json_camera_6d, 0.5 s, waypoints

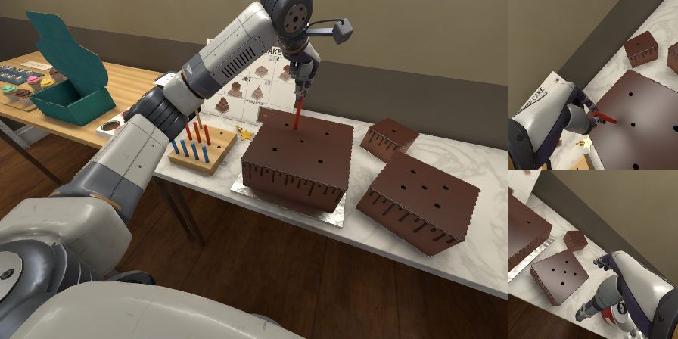R 435 -43 253, 0 67 74, 36 -69 62, 96, tips 15 -12 123, 21 106 124, 4 106 125, -13 107 122, -28 104 102. L 128 -204 529, 0 67 74, -60 59 -54, 1, tips 15 -35 124, 16 -57 126, 7 -45 64, -10 -42 58, -22 -41 52. Base. Camera 508, 0 -67 -74
{"right": {"position": [0.435, -0.043, 0.253], "rotation": [-0.932, -0.270, 0.243, 0.363, -0.694, 0.622], "gripper": 0.096, "thumb": [0.015, -0.012, 0.123], "index": [0.021, 0.106, 0.124], "middle": [0.004, 0.106, 0.125], "ring": [-0.013, 0.107, 0.122], "little": [-0.028, 0.104, 0.102]}, "left": {"position": [0.128, -0.204, 0.529], "rotation": [0.801, 0.445, -0.400, -0.598, 0.594, -0.538], "gripper": 0.001, "thumb": [0.015, -0.035, 0.124], "index": [0.016, -0.057, 0.126], "middle": [0.007, -0.045, 0.064], "ring": [-0.010, -0.042, 0.058], "little": [-0.022, -0.041, 0.052]}, "base": [0.000, 0.000, 0.000]}

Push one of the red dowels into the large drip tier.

{"right": {"position": [0.435, -0.043, 0.253], "rotation": [-0.931, -0.271, 0.243, 0.364, -0.694, 0.622], "gripper": 0.096, "thumb": [0.015, -0.012, 0.123], "index": [0.021, 0.106, 0.124], "middle": [0.004, 0.106, 0.125], "ring": [-0.013, 0.107, 0.122], "little": [-0.028, 0.104, 0.102]}, "left": {"position": [0.230, -0.192, 0.525], "rotation": [0.802, 0.445, -0.400, -0.598, 0.598, -0.534], "gripper": 0.000, "thumb": [0.016, -0.042, 0.122], "index": [0.017, -0.050, 0.123], "middle": [0.007, -0.045, 0.064], "ring": [-0.010, -0.042, 0.058], "little": [-0.021, -0.041, 0.053]}, "base": [0.000, 0.000, 0.000]}
